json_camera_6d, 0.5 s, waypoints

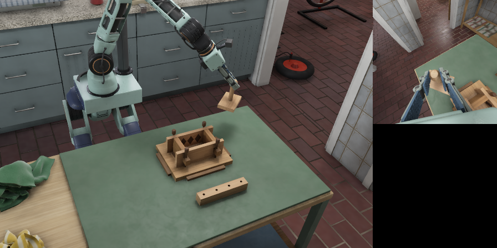R 182 -163 1438, 58 57 59, 16 63 -76, 28. Base. Camera 1017, 6 -77 -63
{"arm": {"position": [0.182, -0.163, 1.438], "rotation": [0.800, -0.533, -0.276, 0.155, 0.628, -0.762], "gripper": 0.028}, "base": [0.000, 0.000, 0.000]}

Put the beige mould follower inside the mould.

{"arm": {"position": [0.124, -0.134, 1.358], "rotation": [0.810, -0.333, -0.483, -0.215, 0.597, -0.773], "gripper": 0.018}, "base": [0.000, 0.000, 0.000]}
